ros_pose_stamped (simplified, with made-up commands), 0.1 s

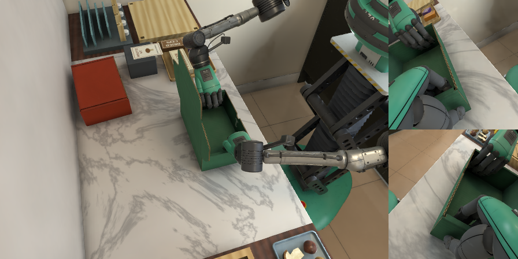R 491 -110 34, -17 -2 -99, -1 100 -2, 4, tips 17 41 122, 21 59 124, 5 60 125, -13 60 121, -27 60 108. L 481 134 31, -21 -3 -98, 0 100 -3, 4, tips 20 -38 122, 21 -57 124, 4 -57 124, -12 -60 120, -28 -58 109. Base. Camera 774 555 779, -18 -59 -79, -96 29 0
right_pose: {position: {x: 0.4909, y: -0.1097, z: 0.0338}, orientation: {x: 0.004, y: -0.996, z: 0.009, w: 0.085}}
right_gripper: {position: 0.0037}
right_thumb: {thumb_x: 0.0172, thumb_y: 0.0408, thumb_z: 0.1220}
right_index: {index_x: 0.0207, index_y: 0.0593, index_z: 0.1243}
right_middle: {middle_x: 0.0046, middle_y: 0.0597, middle_z: 0.1247}
right_ring: {ring_x: -0.0126, ring_y: 0.0599, ring_z: 0.1208}
right_little: {little_x: -0.0271, little_y: 0.0603, little_z: 0.1084}
left_pose: {position: {x: 0.4814, y: 0.1339, z: 0.0305}, orientation: {x: -0.003, y: -0.994, z: 0.017, w: 0.107}}
left_gripper: {position: 0.0036}
left_thumb: {thumb_x: 0.0203, thumb_y: -0.0384, thumb_z: 0.1225}
left_index: {index_x: 0.0206, index_y: -0.0566, index_z: 0.1241}
left_middle: {middle_x: 0.0042, middle_y: -0.0575, middle_z: 0.1243}
left_ring: {ring_x: -0.0117, ring_y: -0.0603, ring_z: 0.1199}
left_little: {little_x: -0.0278, little_y: -0.0577, little_z: 0.1090}
base: {forward: 0.0000, left: 0.0000, turn_left: 0.000}

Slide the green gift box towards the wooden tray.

right_pose: {position: {x: 0.4919, y: -0.1110, z: 0.0319}, orientation: {x: 0.002, y: -0.996, z: 0.009, w: 0.084}}
right_gripper: {position: 0.0000}
right_thumb: {thumb_x: 0.0205, thumb_y: 0.0654, thumb_z: 0.1099}
right_index: {index_x: 0.0201, index_y: 0.0442, index_z: 0.1182}
right_middle: {middle_x: 0.0048, middle_y: 0.0503, middle_z: 0.1200}
right_ring: {ring_x: -0.0123, ring_y: 0.0569, ring_z: 0.1196}
right_little: {little_x: -0.0270, little_y: 0.0602, little_z: 0.1083}
left_pose: {position: {x: 0.4820, y: 0.1315, z: 0.0284}, orientation: {x: -0.003, y: -0.994, z: 0.019, w: 0.106}}
left_gripper: {position: 0.0000}
left_thumb: {thumb_x: 0.0195, thumb_y: -0.0666, thumb_z: 0.1082}
left_index: {index_x: 0.0199, index_y: -0.0407, index_z: 0.1172}
left_middle: {middle_x: 0.0047, middle_y: -0.0516, middle_z: 0.1213}
left_ring: {ring_x: -0.0117, ring_y: -0.0601, ring_z: 0.1198}
left_little: {little_x: -0.0274, little_y: -0.0569, little_z: 0.1091}
base: {forward: 0.0139, left: -0.0503, turn_left: -0.002}
